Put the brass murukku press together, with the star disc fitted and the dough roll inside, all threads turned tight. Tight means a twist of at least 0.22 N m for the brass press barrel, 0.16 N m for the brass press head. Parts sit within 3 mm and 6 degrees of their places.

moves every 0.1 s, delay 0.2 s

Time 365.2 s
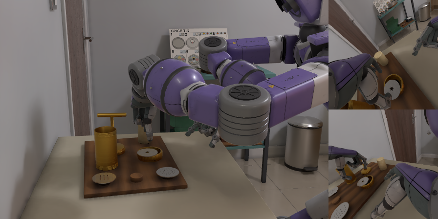C515 R525590502435563457444500583064t515493624i515600625m506544574r490540567e540538562 L488586497500600500501500400041t515491617i515415618m506456574r490460566e534548420

L499505498500526501500
L499503499500517501500
L500501499500509500500
hold
L500500500
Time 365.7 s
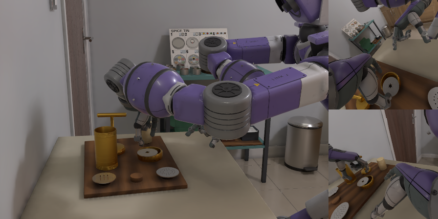C515 R525590502435563457444500583064t515493624i515600625m506544574r490540567e540538562 L487588496500600501460501408041t515491617i515415618m506456574r490460566e530548429

hold
hold
L500504500
L500508500499500501500
L500515500
L500520500
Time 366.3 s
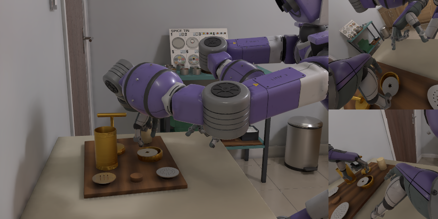C515 R525590502436563457444500583064t515493624i515600625m506544574r490540567e540538562 L487589496500600500460500409041t515491617i515415618m506456574r490460566e530548429

L499520500
L499516500
L500510500
hold
hold
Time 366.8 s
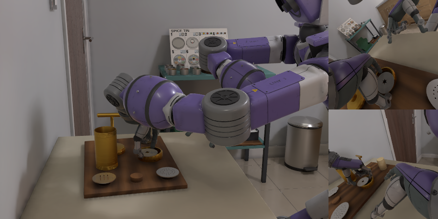C515 R525590502436563457444500583064t515493624i515600625m506544574r490540567e540538562 L487598496500600499460499409041t515491617i515415618m506456574r490460566e530553430

Lt500500499i501500499
Lt500497496i501503497
Lt500496500i501504500m500500499r500500499
Lt500499498i500501497m500501500r500500501
Lt500499500i500501500r500500501
Lt500495499i500505499m500500498r500500499
Lt500491499i500509499m500500497r500500497
Lm500500497
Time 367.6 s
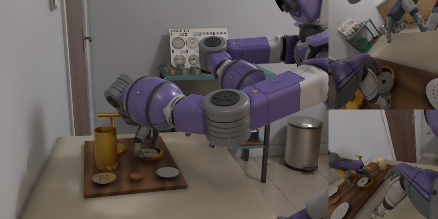C515 R525590502436563457444500583064t515493624i515600625m506544574r490540567e540538562 L487598496499600499460499409035t515487615i516419616m506457573r490460566e530553430

Lt500498499i500502499m500500497r500500497
Lt500499499m500500497r500500497
Lt500498499i500501499m500500497r500500497
L500502500t500497499i500503499m500500497r500499498
Lt500496499i501504499r500499498
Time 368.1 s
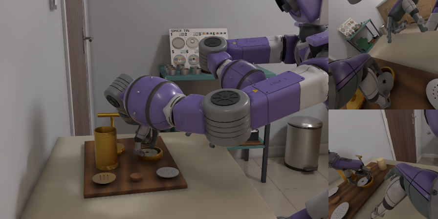C515 R525590502436563457444500583064t515493624i515600625m506544574r490540567e540538562 L487598496499600500460499409030t515484613i515422614m506457569r490460561e530552430

Lt500495498i501505498m500499498r500499498
Lt500494498m500499498r500499498
L500500500t501493498i501506498m500499498r500499498
L500499500m500499498r500499498
L500498500i501507498
L500496500
L500494500
L500492501
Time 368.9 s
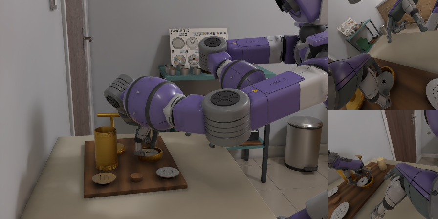C515 R525590502436563457444500583064t515493624i515600625m506544574r490540567e540538562 L487598496500600499460499409031t516484612i515422613m506455563r490457556e530552430

L500490501
L502486505
L504482508
L504484509
L503490507
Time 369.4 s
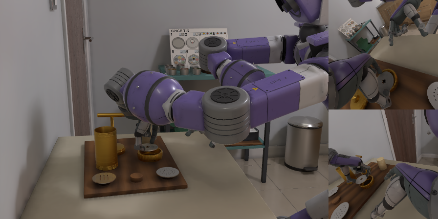C515 R525590502436563457444500583064t515493624i515600625m506544574r490540567e540538562 L488592497499600499460499409031t516485612i515422613m506455563r490457556e530550430

L502495504
hold
hold
hold
L499505500
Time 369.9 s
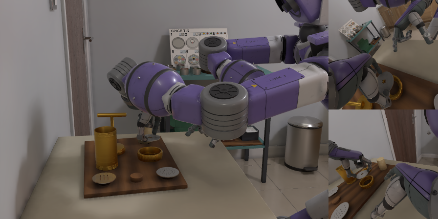C515 R525590502436563457444500583064t515493624i515600625m506544574r490540567e540538562 L489589500499600499460499409031t516485612i515422613m506455563r490457556e529549431

L499510500500500499500t499493499m500500499r500499499e500501501
L499517500
L499519501
L500519500
L501513500
L500507500
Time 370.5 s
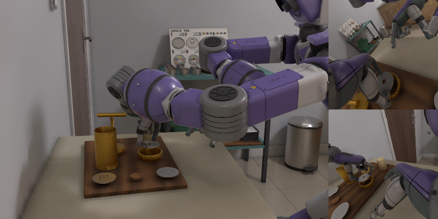C515 R525590502436563457444500583064t515493624i515600625m506544574r490540567e540538562 L488596500500600499460500409031t515485612i515422613m506455563r490456556e530552431

hold
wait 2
L500499500t500496499i501504499
L500499500500501500500t500501500i500501500
L500497500t500501502i500499502
L500496500t500502503i500498503
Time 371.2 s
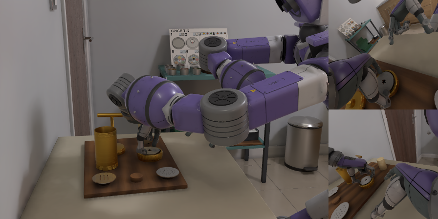C515 R525590502436563457444500583064t515493624i515600625m506544574r490540567e540538562 L489598500500600499460500409031t515485612i516422613m506455563r490456555e530553431

L500495500t500502503i500497503m500501502r500501502
L500494500t500503502i500497501m500501506r500501505
L500489500t500503501i500497501m500502507r500501505
L500484500t500503500i500497500m500501507r500501505
L500482500501499500500m500500505r500501505
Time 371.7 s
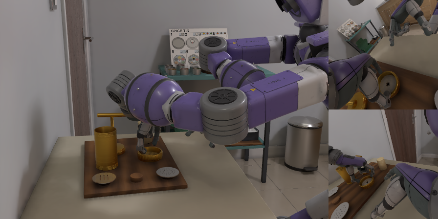C515 R525590502436563457444500583064t515493624i515600625m506544574r490540567e540538562 L488596500500600499459500409036t515488616i515418616m506456567r490457559e529551431

L500483500m500500504r500502504
L500489500r500501503
L500496500m500500501
Lr500500501
hold
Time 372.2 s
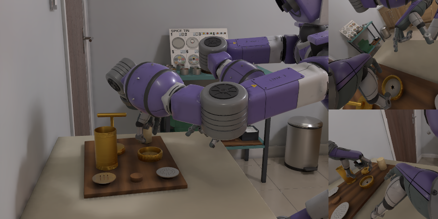C515 R525590502435563457444500583064t515493624i515600625m506544574r490540567e540538562 L488588500500600500460500409039t515490615i515416616m506457574r490460565e529549431

hold
Lt500502502i500497503m500500504
Lt501508506i502490507m499498521
Lt501515508i504486508m498477542
Lt496517505i507486505m500445544
Lt500511502i506493502m501447527
Lt500506499i504495499m502463507
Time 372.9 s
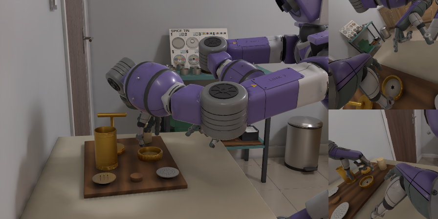C515 R525590502436563457444500583064t515493624i515600625m506544574r490540567e540538562 L488588500500600500460500409065t516503623i518402625m505445610r490460566e529549431

Lm501484499
hold
Lt500499500i500501500m500499499
L500496500t500489501i500509501m500507500
L500490500t500484501i500514501m500513500
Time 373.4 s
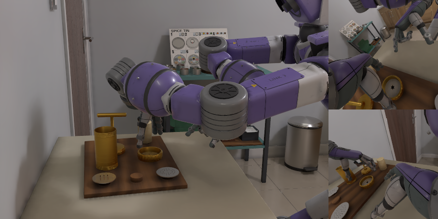C515 R525590502436563457444500583064t515493624i515600625m506544574r490540567e540538562 L488588500500600500460500409096t515511623i524395624m506395625r490460566e529549431

L499483508500498500500t500485501i500513501m500513501e497489503
L497478520500495500500t500487500i500512500m500512500
L494479536500490500500t500493500i500509500m500511500
L492484550500485500500t500496500i500503500m500505500
L492488555500484501500m500501500
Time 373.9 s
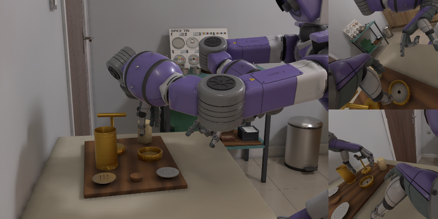C515 R525590502435563457444500583064t515493624i515600625m506544574r490540567e540538562 L487580508500600500466500406061t515490624i523415626m506414625r490460566e527545435

L493490550500486501500t500494500i500502500m500501500r500500499
L494493538500489500500t500499500i500502500m500502500r500501500e494491525
L496496524500493500500t500498500i500501500
L498498512500496501500t500502500i500501500r500500501
L499499504
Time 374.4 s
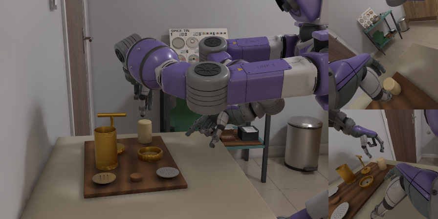C515 R525590502435563457444500583064t515493624i515600625m506544574r490540567e540538562 L484575529500600500487500401055t515487624i523417626m506417625r490460566e523542449

hold
hold
L500501500
L500503500
L500507500
L500514500501500499500
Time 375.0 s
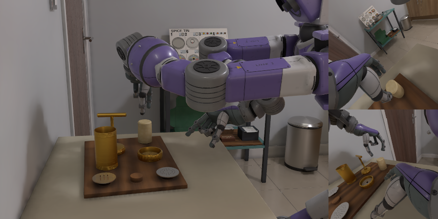C515 R525590502436563457444500583064t515493624i515600625m506544574r490540567e540538562 L484575531500600500489500401056t515488624i523418626m506417625r490460567e522541451

L500520500
L499522500
L500521500
L500516500
L500511500
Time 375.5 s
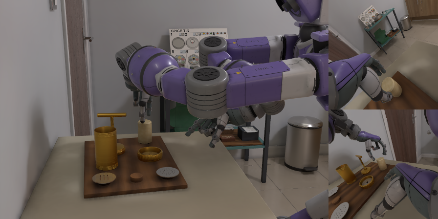C515 R525590502436563457444500583064t515493624i515600625m506544574r490540567e540538562 L484584531501600501489501401056t515488624i523418626m506417625r490460567e523546450

hold
hold
hold
hold
L500500500t500497500i500502500m500503500
Lt500495500i500504500m500505500
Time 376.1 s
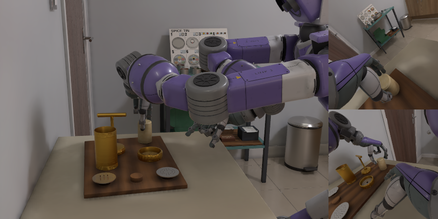C515 R525590502435563457444500583064t515493624i515600625m506544574r490540567e540538562 L484588531500600500489501401056t515488624i523418626m506417625r490460567e523548450

Li500505500m500505500
Lt500496500i500505500m500505500
Lt500496500i500506500m500505500
Lt500496500i500506500m500505500
Lt500496500i500506500m500505500
Lt500499500i500502500m500501500
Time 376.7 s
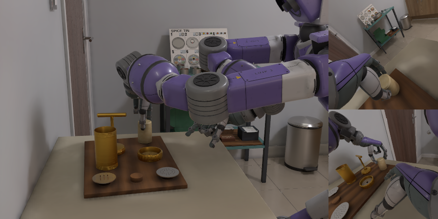C515 R525590502436563457444500583064t515493624i515600625m506544574r490540567e540538562 L484588531500600500489501401043t515483624i523425626m506425625r490460567e523548450

Lt500495499i500503499m500502499r500500498
Lt501494499r500500497
L500499500t501493499i500504499m500503499r500500497
L500494500r500500497
L501487498500498500500r500500497
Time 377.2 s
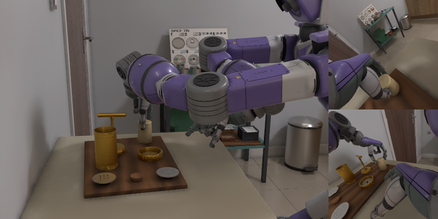C515 R525590502436563457444500583064t515493624i515600625m506544574r490540567e540538562 L484588531500600500489500401039t515481624i524428625m506428625r490460564e523548450

L502481488500492500500r500500497
L504478474500484500500e506488463
L507482457500473500500r500499498e514488444
L509488446500466500500e522490436
L509494448500467499500e525493444
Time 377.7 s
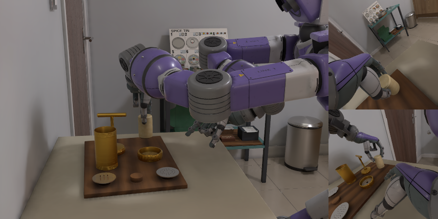C515 R525590502436563457444500583064t515493624i515600625m506544574r490540567e540538562 L485580524500600500506500400037t515480624i524428625m506428625r490460560e526543436

L508495455500471499500e525493454
L506496470500480499500
L504497482500487499500
L502499491
L500499497500498500500
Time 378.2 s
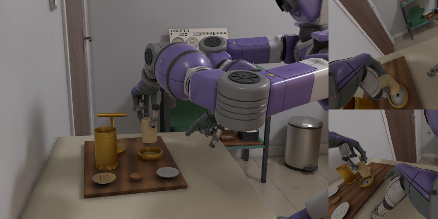C515 R525590502436563457444500583064t515493624i515600625m506544574r490540567e540538562 L489577501500600501553500415036t515480624i524428625m506429625r490459559e536540415

hold
hold
L500505500
L500511500499500500500i499504500m500503500
L500517500
